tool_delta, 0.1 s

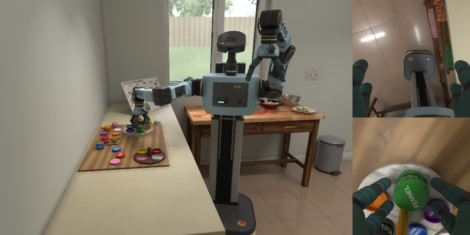R -232 533 1531, 0 100 0, -78 0 -63, 52, tips 19 -34 131, 19 34 131, -19 34 131, -19 -34 131. L 357 151 1018, 0 100 0, -99 0 17, 112, tips 19 66 131, 19 -66 131, -19 -66 131, -19 66 131. Base. Camera 605, 0 30 95, 100 0 0

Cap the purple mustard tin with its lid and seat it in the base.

R501499495500500500499t500501500i500500500m500499500r500500500 L500500500 B500500500
